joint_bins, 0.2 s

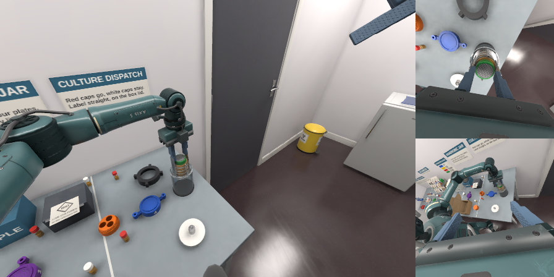R joints 114 60 -58 93 -45 92 5, 379 -205 580, 18 77 -62, 83 -45 -32, 110. L joints 90 24 -89 72 -90 91 96, 557 127 189, 0 1 -100, 75 -66 -1, 42. Torso joints 477. Base. Head 2 34. Camera 118 3 563, 83 3 -56, 4 -100 0

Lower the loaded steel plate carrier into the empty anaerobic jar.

128 128 128 128 128 128 128 255 117 127 124 127 121 117 128 106 128 128 128 128 128 128
